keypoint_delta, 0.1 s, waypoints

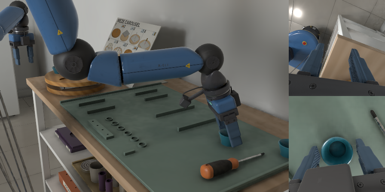R 232 394 797, 34 94 5, 13 0 -99, 73. L -535 347 1432, 0 100 0, 74 0 67, 50. Base. Camera 429, 0 34 94, 100 0 0

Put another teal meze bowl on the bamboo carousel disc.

R500500501503501475496501524 L500500500 B500500500
